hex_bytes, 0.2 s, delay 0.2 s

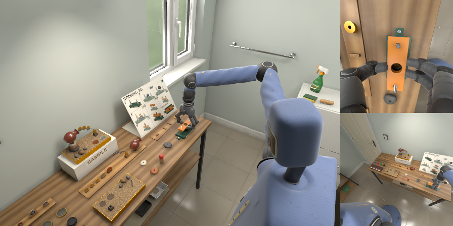R 106 940 1177, -4 100 3, 82 5 -57, 36, tips 0 -29 158, 15 29 160, -15 29 160. Base. Camera 995, 0 58 82, 100 0 0

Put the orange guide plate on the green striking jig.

800800800800800800B1F8007D380280082C80280082C802800800800
